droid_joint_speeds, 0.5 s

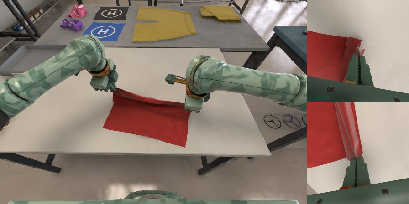R joints 77 37 -79 121 99 -119 42, 453 -135 98, 26 -5 -96, 95 -19 26, 2. L joints 68 36 -61 104 96 -115 -6, 535 169 100, 24 -5 -97, 95 -19 24, 2. Torso joints 291. Base. Head 0 54. Camera 158 0 516, 59 0 -81, 0 -100 0

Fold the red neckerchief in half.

[-0.08, 0.01, -0.15, 0.25, -0.23, -0.06, 0.28, 1.00, -0.20, 0.18, 0.00, 0.36, -0.26, 0.14, 0.08, 1.00, 0.000, 0.000, 0.000, 0.000, 0.00, 0.00]
